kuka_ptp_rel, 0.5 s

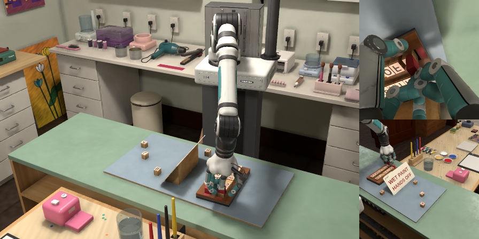R joints -17 60 69 -7 52 107, 698 172 59, 1 -10 -100, 8 -99 10, 31, tips 0 -40 148, -14 5 116, 10 13 147, -8 12 148, 20 7 90. Torso joints 723. Base. Camera 1795 496 927, -82 -34 -46, -37 93 -4

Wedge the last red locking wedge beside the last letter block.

PTP_REL {A1 0.15, A2 -0.69, A3 0.56, A4 0.72, A5 0.07, A6 -0.59}
GRIP(31.4)
SET_index({index_x 0.0, index_y 0.0, index_z 1.7})
